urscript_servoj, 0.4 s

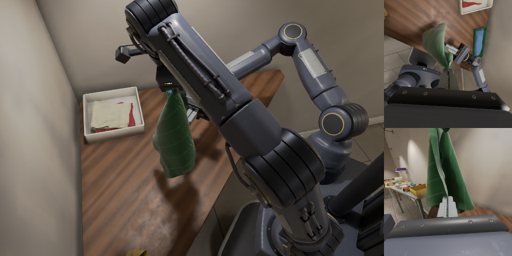R joints 31 63 53 97 38 41 -121, 488 62 232, -2 100 0, 100 2 0, 2. L joints -13 25 12 54 -4 105 51, 469 109 442, -6 -34 -94, 45 -85 27, 2. Torso joints 460. Base. Camera 225 520 889, 28 -55 -78, -87 -50 4
servoj([0.5363, 1.1043, 0.9265, 1.6861, 0.6699, 0.7195, -2.1143]) # right
rq_move(251) # right
servoj([-0.2320, 0.4337, 0.2160, 0.9382, -0.0762, 1.8317, 0.8850]) # left
rq_move(250) # left
set_torso([0.460])
set_base([0.000, 0.000, 0.0000])

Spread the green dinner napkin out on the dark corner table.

servoj([0.5407, 1.0545, 0.9184, 1.6949, 0.6566, 0.7297, -2.0897]) # right
rq_move(247) # right
servoj([-0.2151, 0.4252, 0.2213, 0.9580, -0.0623, 1.8133, 0.8580]) # left
rq_move(247) # left
